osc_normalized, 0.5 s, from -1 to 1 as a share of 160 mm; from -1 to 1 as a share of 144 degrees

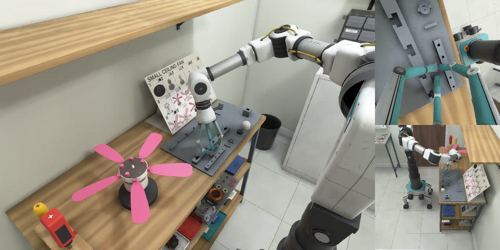R 445 -177 846, -27 0 -96, -62 77 17, 11, tips 0 -7 200, 6 4 200, -19 11 199. Base. Camera 95 470 1544, 47 -63 -61, -80 -60 0

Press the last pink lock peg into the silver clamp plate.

[-0.004, 0.006, -0.127, 0.000, 0.001, -0.008, 0.88, 0.000, 0.000, 0.000, 0.000, 0.000, 0.000, 0.000, 0.000, 0.000, 0.000, 0.000, 0.000]
